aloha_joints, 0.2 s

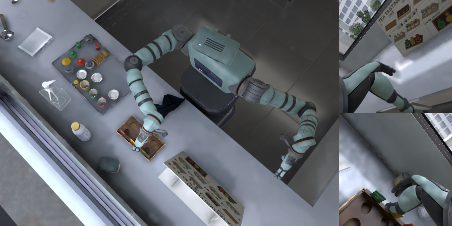R joints 109 34 -82 82 88 -88 104, 632 7 105, 6 -2 -100, 100 -2 6, 28, tips 13 19 105, 18 60 106, 4 60 105. L joints -35 57 81 124 118 -109 48, 253 564 144, 0 -1 -100, -94 -34 0, 81, tips 13 10 103, 18 -89 104, 3 -89 105. Torso joints 169. Base. Camera 781 306 1479, -26 -22 -94, -68 73 2
[-0.614, 0.992, 1.409, 2.160, 2.056, -1.903, 0.836, 1.00, 0.013, 0.010, 0.103, 0.018, -0.089, 0.104, 0.003, -0.089, 0.105, 1.907, 0.602, -1.435, 1.431, 1.528, -1.544, 1.815, 0.35, 0.013, 0.019, 0.105, 0.018, 0.060, 0.106, 0.004, 0.060, 0.105, 0.169, 0.000, 0.000, 0.000]

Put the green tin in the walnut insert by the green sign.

[-0.615, 0.992, 1.410, 2.161, 2.056, -1.903, 0.837, 1.00, 0.013, 0.010, 0.103, 0.018, -0.089, 0.104, 0.003, -0.089, 0.105, 1.891, 0.747, -1.443, 1.594, 1.536, -1.576, 1.883, 0.51, 0.013, 0.013, 0.105, 0.018, 0.066, 0.106, 0.004, 0.066, 0.105, 0.169, 0.000, 0.000, 0.000]
